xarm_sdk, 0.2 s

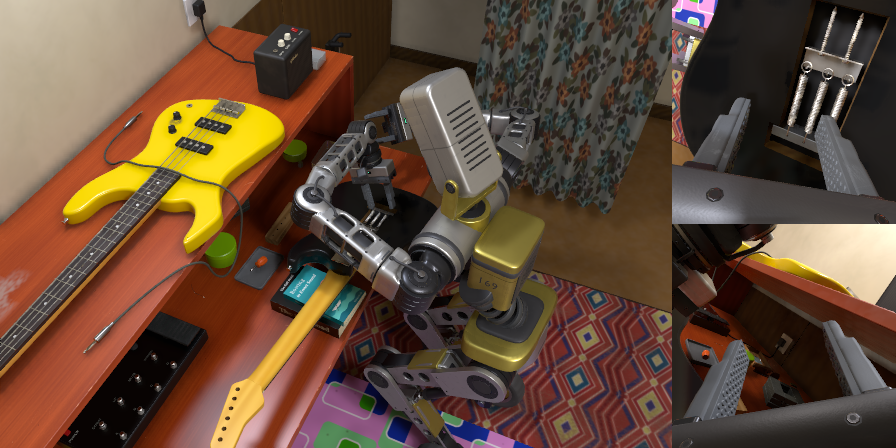R 428 -233 215, 31 91 29, 57 -42 70, 60. L 302 -70 124, -37 13 -92, 92 17 -35, 53. Base. Camera -303 1009 1368, 39 -56 -73, -84 -55 -3
right.set_servo_cartesian([427.8, -232.9, 215.2, 67.7, -40.4, 176.0])
right.set_gripper_position(462)
left.set_servo_cartesian([302.2, -70.1, 124.4, -159.2, -10.4, 96.3])
left.set_gripper_position(406)
base.move(0.0, 0.0, 0.0)

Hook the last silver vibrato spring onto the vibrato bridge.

right.set_servo_cartesian([427.7, -232.8, 215.1, 67.7, -40.4, 176.0])
left.set_servo_cartesian([302.4, -65.9, 146.0, -169.4, -10.4, 96.2])
left.set_gripper_position(589)
base.move(-0.1, 0.0, 0.0)
